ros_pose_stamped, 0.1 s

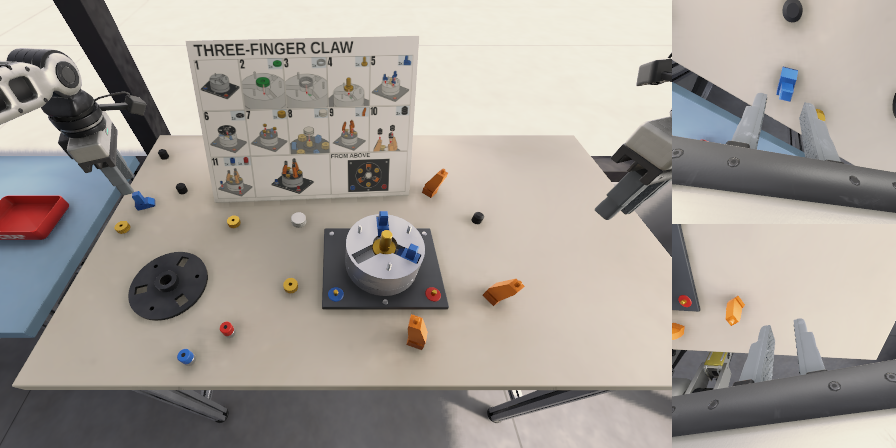R 380 -367 193, 0 0 -100, 29 -96 0, 22. L 553 412 72, 0 0 -100, -93 -38 0, 36. Base. Head 0 52. Camera 115 0 489, 62 0 -78, 0 -100 0
right_pose: {position: {x: 0.3796, y: -0.3671, z: 0.1927}, orientation: {x: 0.989, y: 0.147, z: 0.002, w: 0.001}}
right_gripper: {position: 0.0220}
left_pose: {position: {x: 0.5533, y: 0.4118, z: 0.0722}, orientation: {x: 0.831, y: -0.557, z: -0.001, w: 0.000}}
left_gripper: {position: 0.0361}
base: {forward: 0.0000, left: 0.0000, turn_left: 0.000}
head: {pan: -0.001, tilt: 0.902}

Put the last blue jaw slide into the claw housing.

right_pose: {position: {x: 0.3796, y: -0.3667, z: 0.1927}, orientation: {x: 0.989, y: 0.147, z: 0.002, w: 0.001}}
left_pose: {position: {x: 0.5521, y: 0.4095, z: 0.0612}, orientation: {x: 0.826, y: -0.563, z: -0.001, w: 0.000}}
